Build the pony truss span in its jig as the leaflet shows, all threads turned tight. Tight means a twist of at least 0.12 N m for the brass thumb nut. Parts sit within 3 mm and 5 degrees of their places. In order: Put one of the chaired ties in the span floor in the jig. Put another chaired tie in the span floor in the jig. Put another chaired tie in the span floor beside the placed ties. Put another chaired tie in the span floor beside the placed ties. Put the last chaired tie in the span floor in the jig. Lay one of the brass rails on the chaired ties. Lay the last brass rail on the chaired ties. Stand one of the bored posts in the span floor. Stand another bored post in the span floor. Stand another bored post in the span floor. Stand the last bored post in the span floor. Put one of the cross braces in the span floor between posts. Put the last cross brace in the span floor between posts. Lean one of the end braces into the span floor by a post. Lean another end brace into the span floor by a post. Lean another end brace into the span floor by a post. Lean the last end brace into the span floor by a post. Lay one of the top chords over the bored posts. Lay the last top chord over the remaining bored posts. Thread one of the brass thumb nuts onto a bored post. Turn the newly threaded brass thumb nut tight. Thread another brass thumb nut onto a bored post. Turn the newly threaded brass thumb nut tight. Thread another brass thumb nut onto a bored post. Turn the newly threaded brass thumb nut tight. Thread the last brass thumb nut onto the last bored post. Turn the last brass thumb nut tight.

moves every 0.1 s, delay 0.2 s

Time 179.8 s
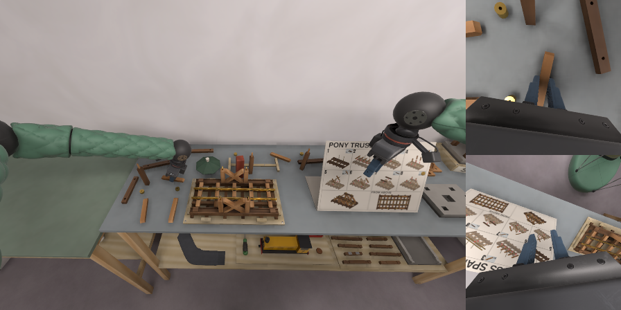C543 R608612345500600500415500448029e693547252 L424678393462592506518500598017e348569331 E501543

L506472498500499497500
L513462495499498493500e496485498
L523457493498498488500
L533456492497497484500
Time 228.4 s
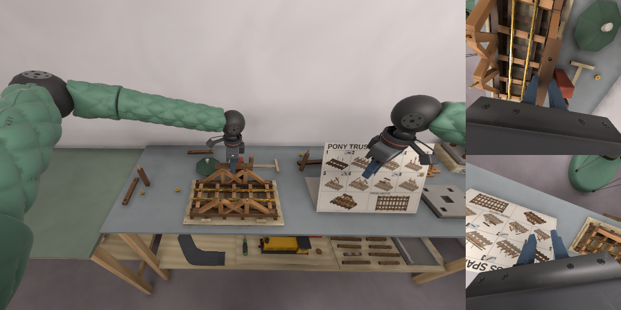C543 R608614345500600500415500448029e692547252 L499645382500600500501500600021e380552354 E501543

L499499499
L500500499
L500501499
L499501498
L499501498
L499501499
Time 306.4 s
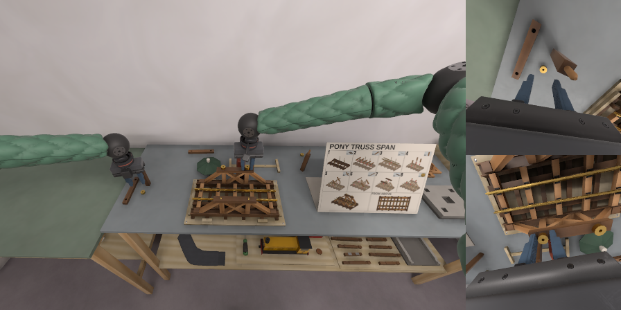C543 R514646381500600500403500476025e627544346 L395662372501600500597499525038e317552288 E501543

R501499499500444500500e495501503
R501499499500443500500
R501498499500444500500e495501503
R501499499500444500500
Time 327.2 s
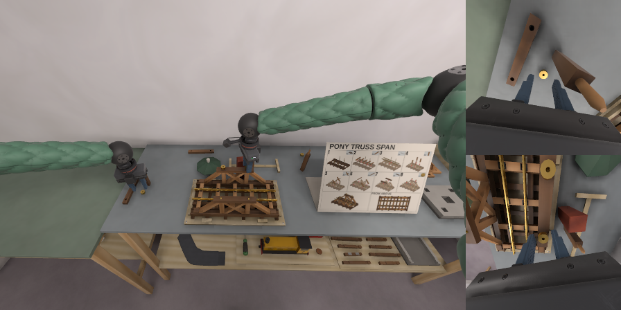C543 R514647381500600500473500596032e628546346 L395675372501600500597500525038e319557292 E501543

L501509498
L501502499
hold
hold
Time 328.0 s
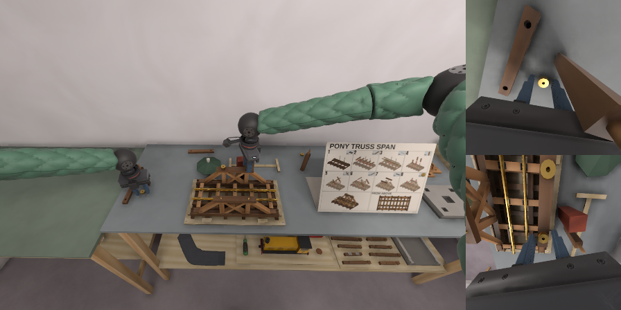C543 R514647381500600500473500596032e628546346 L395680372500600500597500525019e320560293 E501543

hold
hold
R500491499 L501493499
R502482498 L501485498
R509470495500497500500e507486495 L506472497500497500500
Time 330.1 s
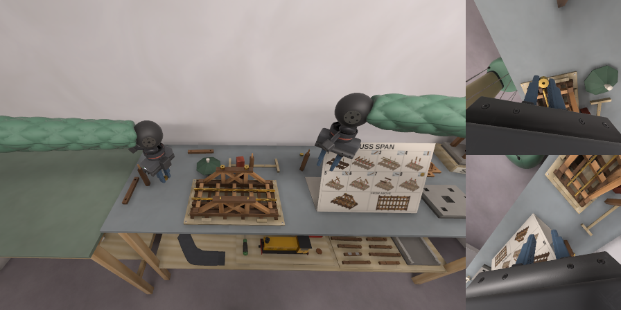C543 R584617355500600500414500551032e686541277 L436642363500600500540500592018e328550309 E501543

R546492481500485499500 L529489492500481500500
R533492486500489499500 L529490492500481500500
R521492491500493499500 L529491492500481500500
R508494496 L528491493500481499500
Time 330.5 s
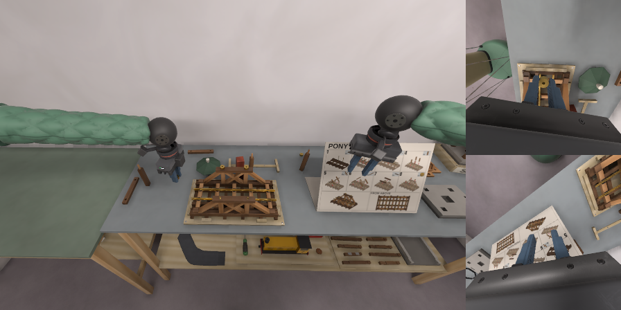C543 R605615348500600500405500531032e692548255 L448638360500600500513500599018e335549319 E501543

L528492493500481499500e524496524
L529492492500480500500e525497525
R498498499500500500500 L530492491500480500500e527500525
Re498495507 L530492491500481500500e526502524
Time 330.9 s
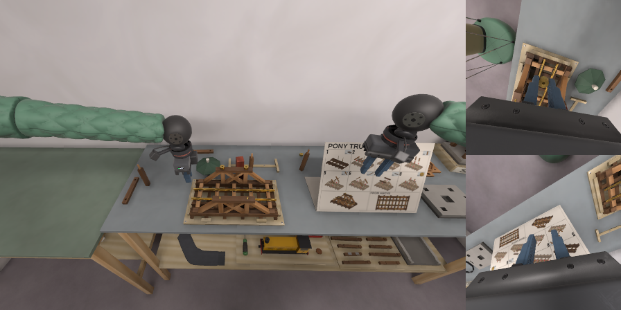C543 R609613346500600500404500527032e693549252 L461634358500600500485500599018e344547328 E501543

L530493491500481500500e528500524
L530494491500481499500e529499523
L529495491500481499500e527501521
L528496492500481499500
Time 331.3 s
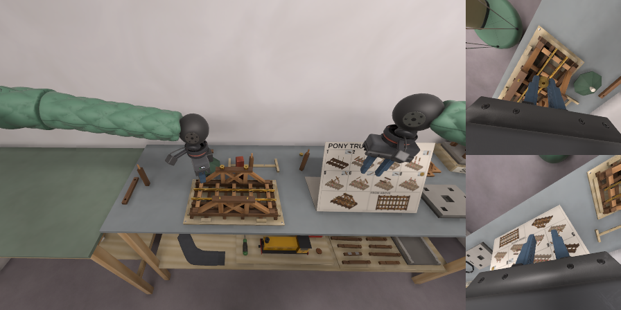C543 R609614346500600500404500527032e693548252 L474632354500600500457500590018e354547337 E501543

L528496492500480500500
R499498499 L530496491500480500500
L529498491500481500500
L529499492500481500500
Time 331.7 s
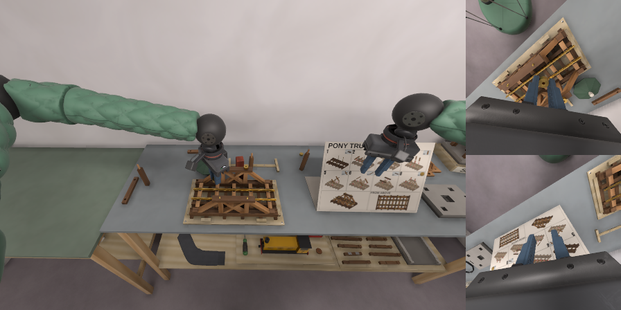C543 R608613346500600500404500527032e692548252 L487630351500600500434500575018e365547345 E501543

L529501492500481500500e531505518
L529503491500481499500e534504517
L528505491500481499500e533508515
Re499498506 L528510492500481500500
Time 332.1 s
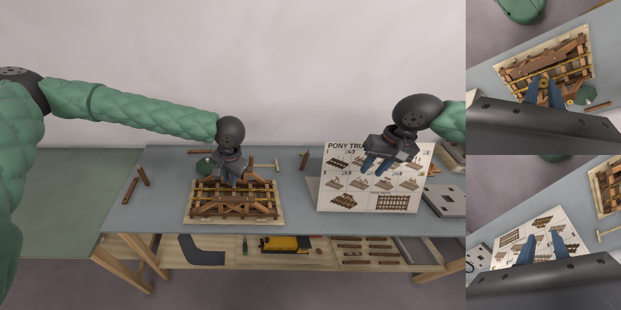C543 R608613346500600500404500527032e692548252 L499630348500600500416500554018e378549353 E501543

L525516493500483500500
L518516495501489499500
L508521495500494499500
L502516498
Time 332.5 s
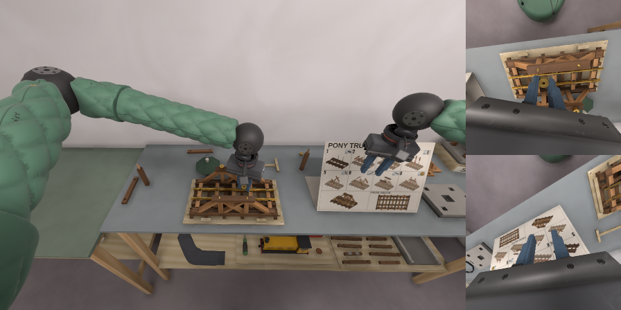C543 R608614346500600500404500527032e692548252 L511636345500600499405500530018e389554358 E501543

L499510499
L499505498
L499503498
hold
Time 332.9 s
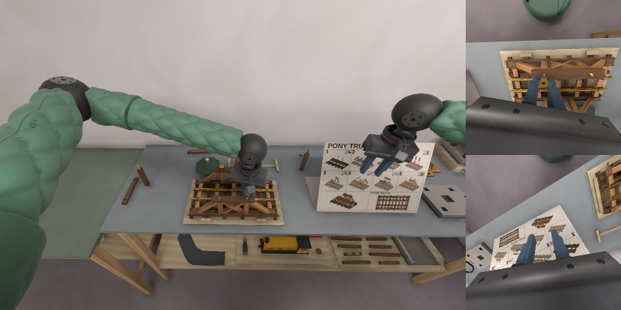C543 R608613346500600500404500527032e692548252 L512643345501600499404501527018e390558358 E501543

L499500499
hold
hold
hold
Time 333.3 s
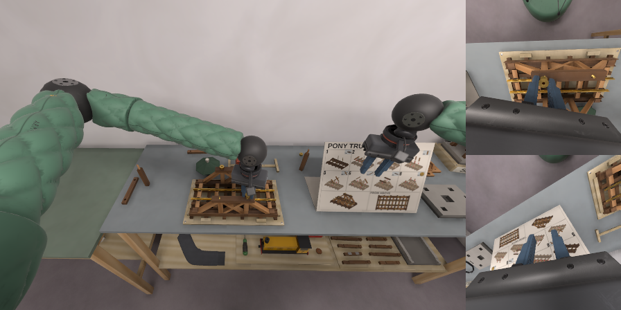C543 R608614346500600500404500527032e692548252 L512644345501600499404501527018e390558358 E501543

L499499499
L499499499501500501500
hold
L499498499500500500500
hold
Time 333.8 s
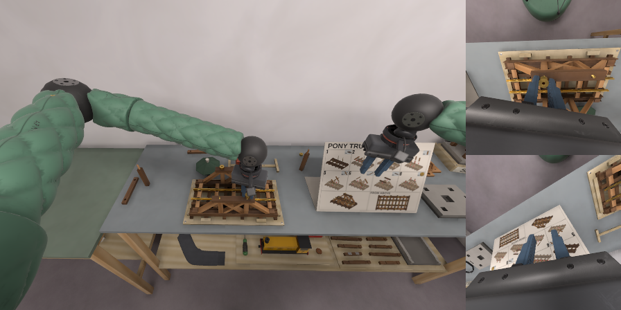C543 R608613346500600500404500527032e692548252 L512644345500600500404500527018e391558358 E501543

L499499499
hold
R498498499 L498499499
R496497499 L497499499
hold
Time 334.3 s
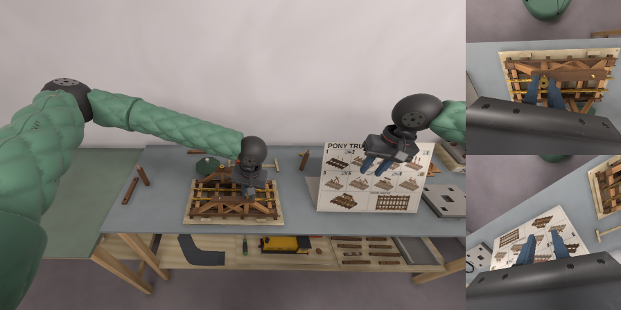C543 R608613346500600500404500527032e692548252 L512644345500600500404500527018e390558358 E501543

hold
hold
L499500498
L499502498
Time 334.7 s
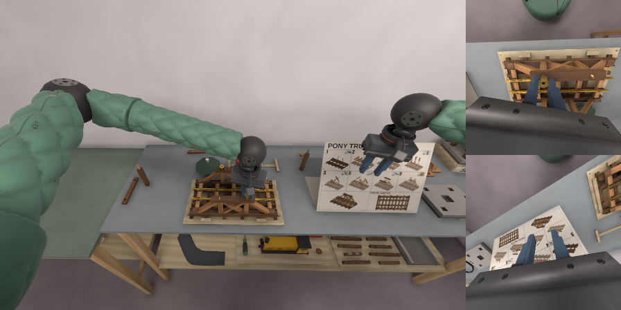C543 R607613346500600500404500527032e692548253 L512644345500600500404500527018e390558358 E501543

L499503498
L499503499
L499503499
L499504499
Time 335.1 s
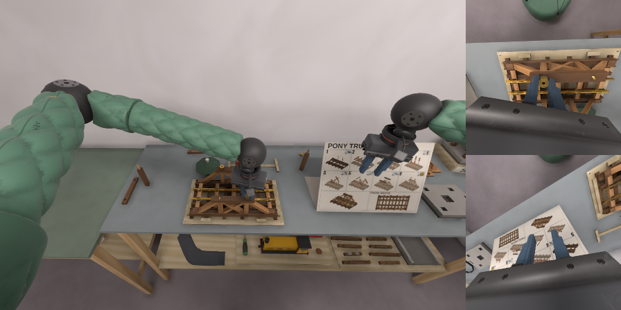C543 R607613346500600500404500527032e692548253 L512645345500600500404500527018e390559358 E501543

hold
hold
L498500499500522500500
L498500499500544500500e504493502
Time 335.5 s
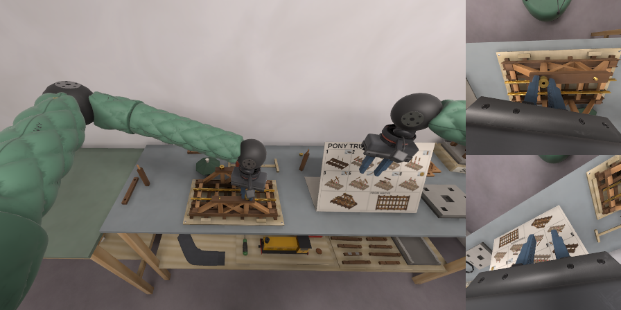C543 R607613346500600500404500527032e692548253 L512646345500600500404500527018e390560358 E501543

L498500499500555500500
L498500499500554500500e506487503
L498500499501555500500
L498500499501556500500
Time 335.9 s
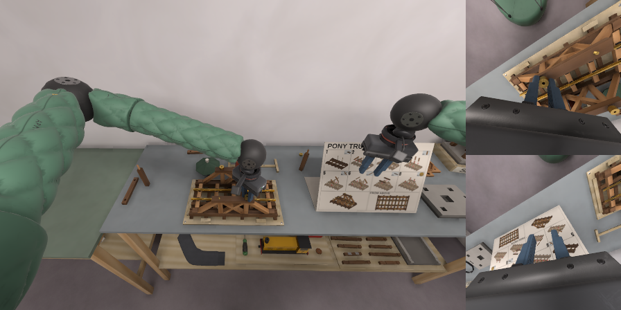C543 R607613346500600500404500527032e692548253 L512647345500600499443501582018e391556359 E501543

L497500500500556500500e507490502
L497500500500554500500
L497500500501554500500
L497500500501556500500e507490502
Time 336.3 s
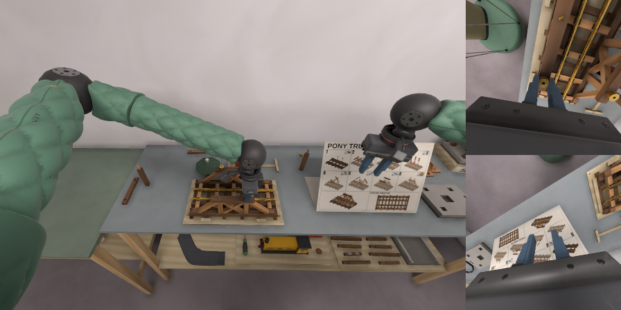C543 R607614346500600500404500527032e692548253 L512647345500600500519500598018e393551359 E501543

Re499502505 L497500500501556500500
L497500501501556500500
L498500501501556501500
L498500501501555501500e509492502
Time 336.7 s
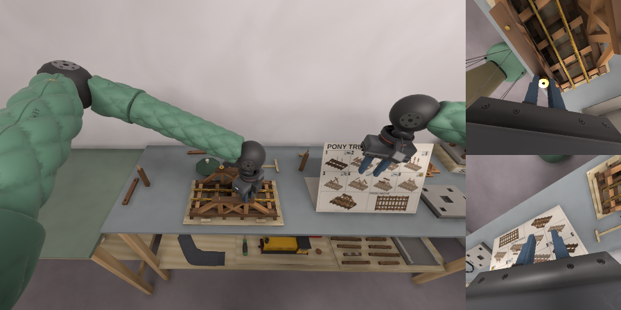C543 R607614346500600500404500527032e692548253 L512647345501600500584500554018e394547360 E501543

L498500501501555500500
L498500501501554500500e507491501
R499498499e499494504 L498500501501556500500
Re499496505 L499500501501556500500
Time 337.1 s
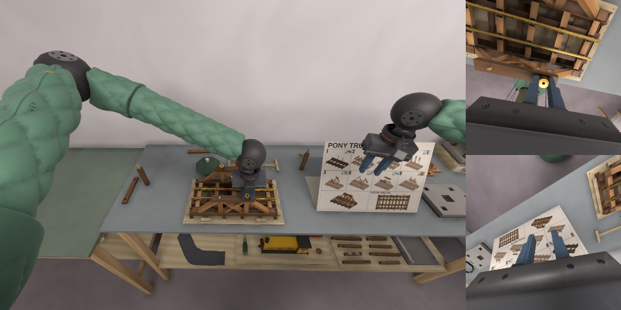C543 R607613346500600500404500527032e692548253 L512646344500600500598500479018e396542360 E501543

L499500501501556500500
L500500501500555499500
L500500501500555499500
L500500500501552499510e506494501
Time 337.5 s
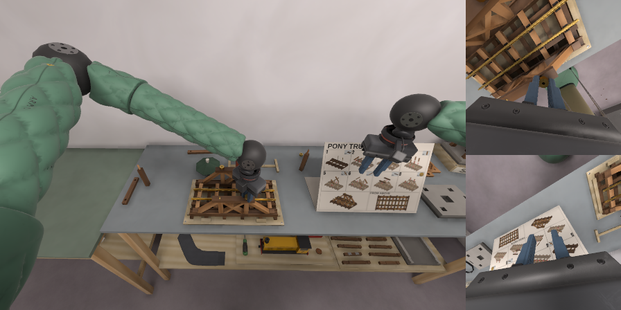C543 R607614346500600500404500527032e692548253 L512647345500600500554500416018e398538360 E501543

L500499500501533500508
L500499500500514500500
L499498499
hold
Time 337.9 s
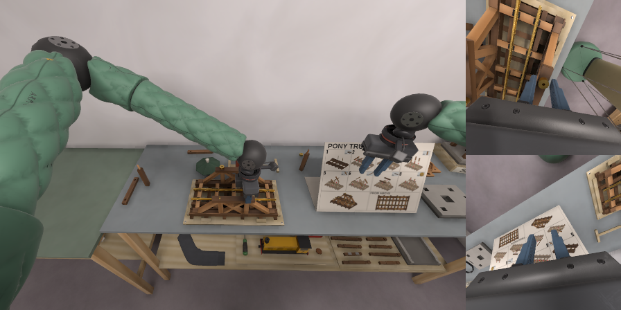C543 R607614346500600500404500527032e692548253 L512647345500600500507500400026e400536360 E501543

hold
hold
hold
hold
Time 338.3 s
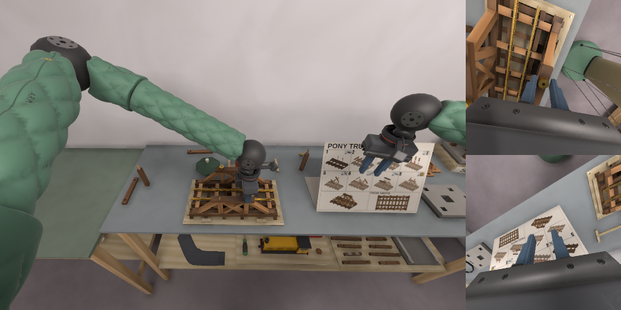C543 R607613346500600500404500527032e692548253 L512647345500600500506500400026e399536360 E501543

hold
hold
hold
L499499499500477500500
L499499499500455500500
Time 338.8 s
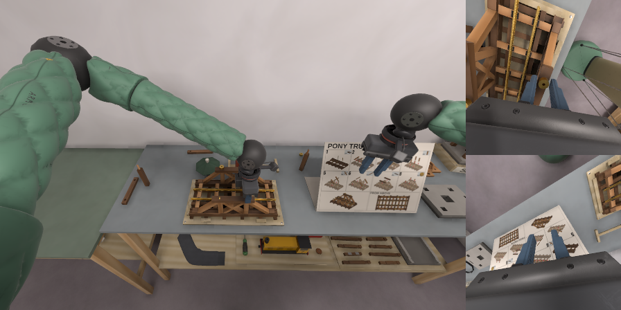C543 R607613346500600500404500527032e692548252 L512647345500600500507500400026e399536360 E501543

L499499499501445500500e499512501
L498499499501444500500
L499499498500443500500e499510501
L499498498500444500500
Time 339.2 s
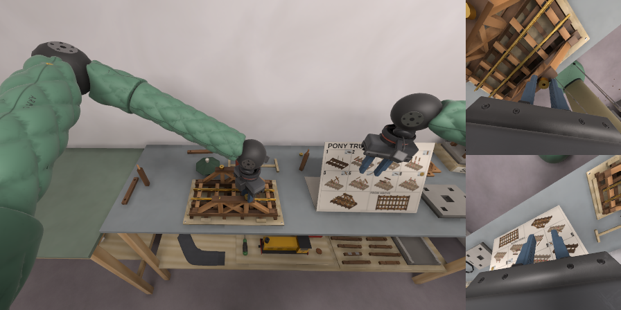C543 R607613346500600500404500527032e692548253 L512646345500600500571500430026e398539360 E501543

L499499499500443500500e499511501
L499499499500444500500
L499499499500445500500e499510501
L499499499500444500500
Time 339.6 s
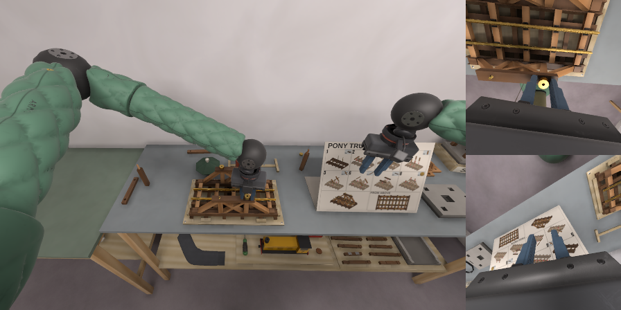C543 R607613346500600500404500527032e692548253 L512646345500600500600500503026e396543360 E501543

L499499499501444500500
L499499498500444500500e498515500
Re499496505 L499499498500444500500
L499499499500444500500
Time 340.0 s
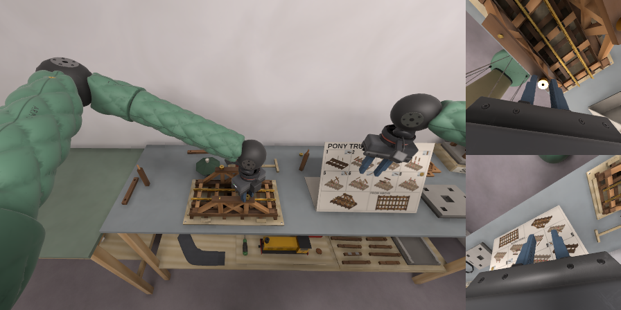C543 R607613346500600500404500527032e692548253 L512646345500600500567500575026e394547359 E501543

L499498499500443500500
L498500498500443500500e499513500
L499499499500444500500
L499499499500444500500
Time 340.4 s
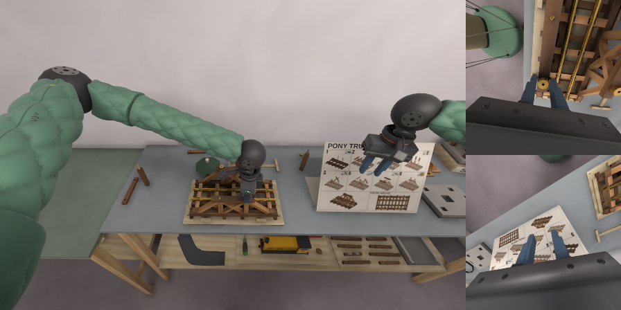C543 R607613346500600500404500527032e692547253 L512647344500600500491500600026e393552359 E501543

L499500499500444500500e498514500
L499498499500445500500
L499498499500444500500
L499497499500444500500
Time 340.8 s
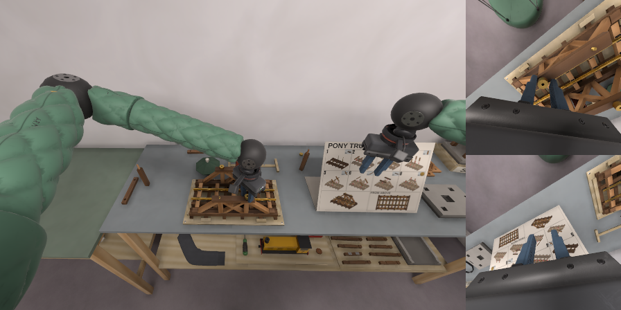C543 R607612346500600500404500527032e692547252 L512645345500600499421500562026e391555359 E501543

L499500498500444500500e500515499
L499500499500445500500
L499499499501445500500e499513499
L499500499500444500500
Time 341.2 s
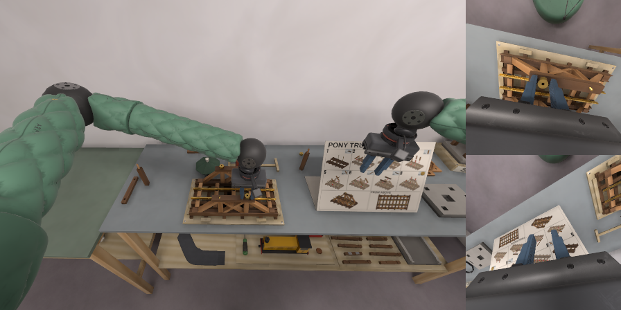C543 R607613346500600500404500527032e692547253 L512647345500600499401500485026e389563358 E501543

L499498499500445500500e498516498
L499499499500449500500
L499499499500466500500
hold
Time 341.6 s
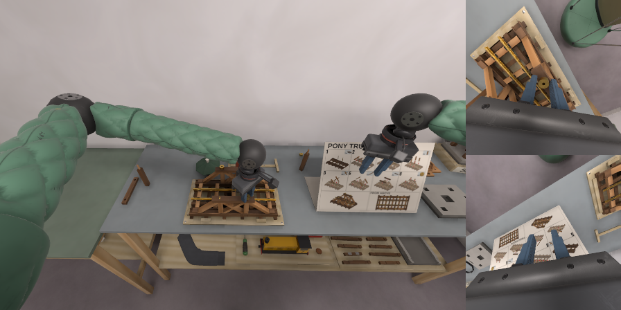C543 R607613346500600500404500527032e692547253 L512647345500600500441500419026e388569357 E501543

L499498499501498500500
L499499498501500500474
hold
L499499499
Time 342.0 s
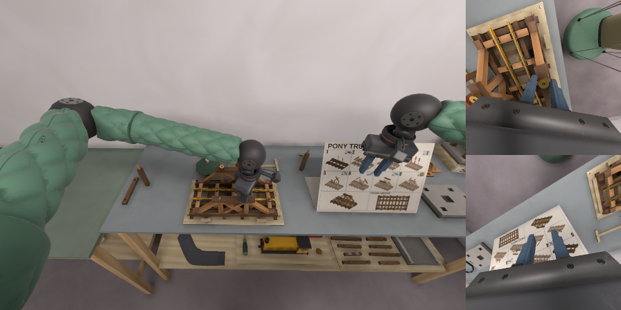C543 R607613346500600500404500527032e692547253 L512647345500600500451500413026e388570356 E501543

Le503497502
L499499499500504500500
L499499499500523500500
L499499499500543500500
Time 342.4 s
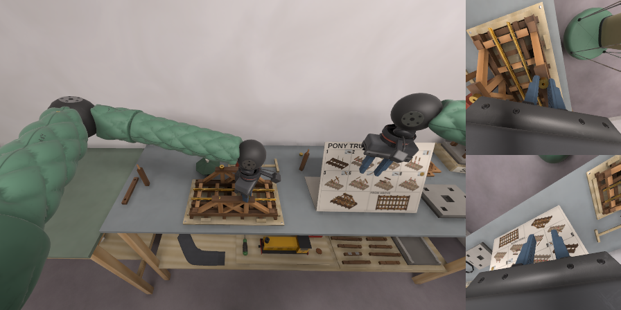C543 R607613346500600500404500527032e692547253 L512646345500600500449500414018e388568357 E501543

L499499499500554500500e504488503
L499499499500556500500
L499499499500556500500e505486503
Re499502506 L499499499500556500500
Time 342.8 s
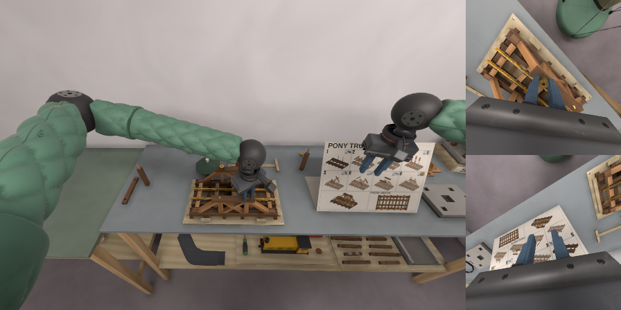C543 R607613346500600500404500527032e692547253 L512647345500600500405500468018e389565357 E501543

L499499499500556500500
L499499499500556500500e506489503
L499499499500557500500
L499499499500557500500e507488503
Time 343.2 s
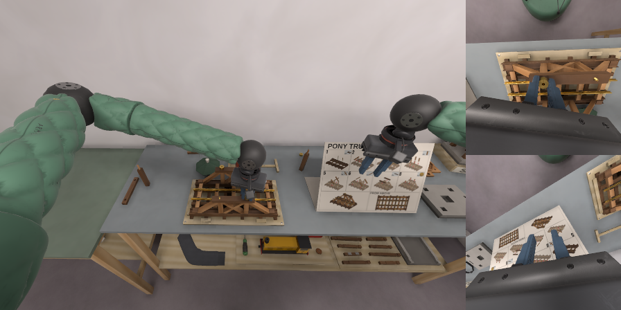C543 R607614346500600500404500527032e692548253 L512647345500600500411500546018e391559358 E501543

L498499499500556500500
L498499499501556500500e506489503
L498499499501556500500
L498499500500556500500e507489502
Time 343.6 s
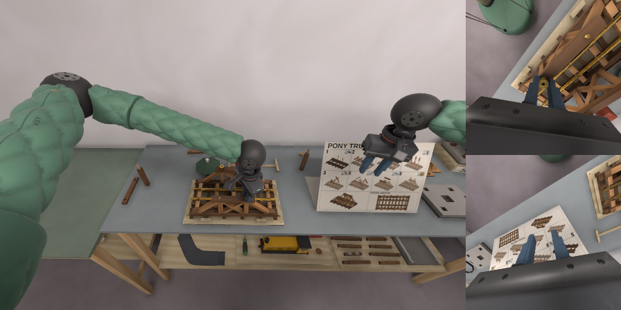C543 R607614346500600500404500527032e692548253 L512647345500600500474500597018e392554359 E501543

L498499500500556500500
L499499500501556500500e508491502
L498499500501557500500
L498499500501557500500e508489502
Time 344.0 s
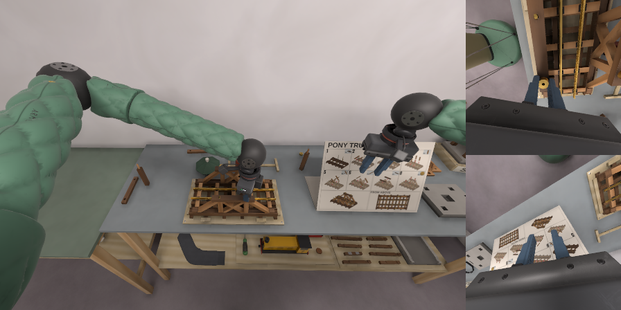C543 R607613346500600500404500527032e692548253 L512646345500600500552500585018e394548360 E501543

L498499500501556500500
L499499500501557500500
L499499500501557500500e507490502
L499499500501556500500
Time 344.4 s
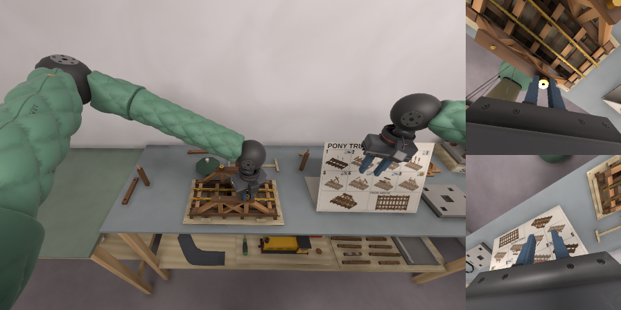C543 R607613346500600500404500527032e692548253 L512647345500600500598500519018e396544360 E501543

L499499500501556500500
L499499500500557500500e507493501
L499499500500556500500
L499499500500555499500e506493501
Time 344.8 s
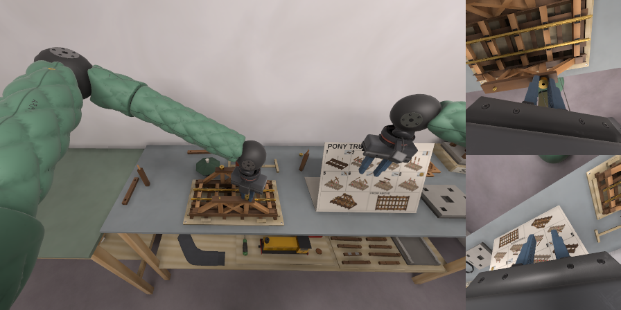C543 R607613346500600500404500527032e692548253 L512647345500600500581500441018e398540360 E501543

L499499500501556499500
L499498500501553499510
L499498500500533500508
L499498499500513500500
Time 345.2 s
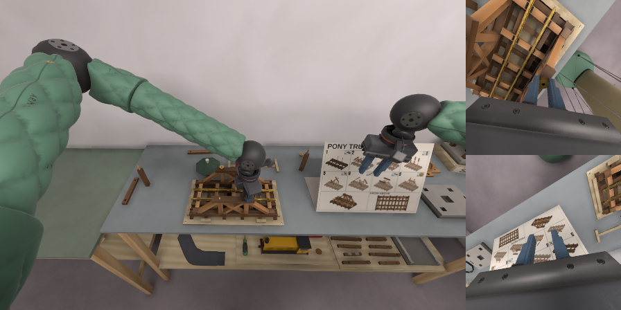C543 R607614346500600500404500527032e692548253 L512647345500600500514500401018e399537360 E501543

L499498499
hold
hold
hold
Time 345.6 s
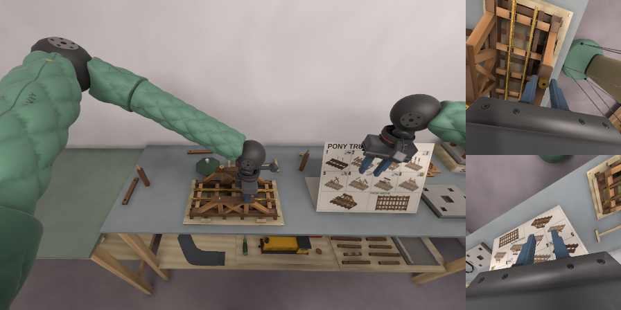C543 R607614346500600500404500527032e692548253 L512647345500600500503500400026e399536360 E501543

hold
L499499499500477500500
L499499499500454500500e500508501
L499499499500444500500
L499499499500445500500
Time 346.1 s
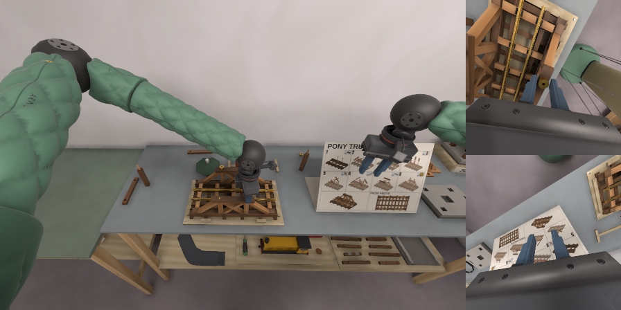C543 R607614346500600500404500527032e692548253 L512647345500600500535500406026e398537360 E501543

L499499498500445500500e500511501
L499499499500444500500
L499498499501444500500
L499499499500443500500e499511501
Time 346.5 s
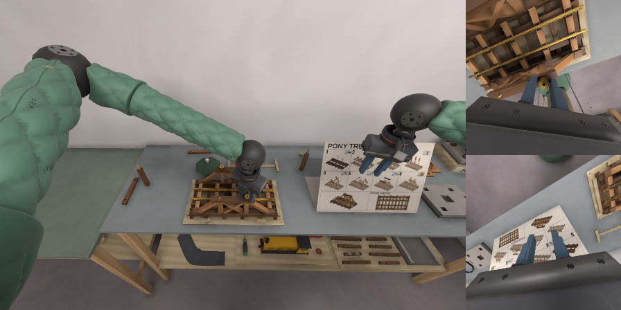C543 R607613346500600500404500527032e692548252 L512647345500600500592500460026e397541360 E501543

L499499498500443500500
L499499499500444500500
L499500499500444500500e499513500
Re499498505 L499499499500444500500
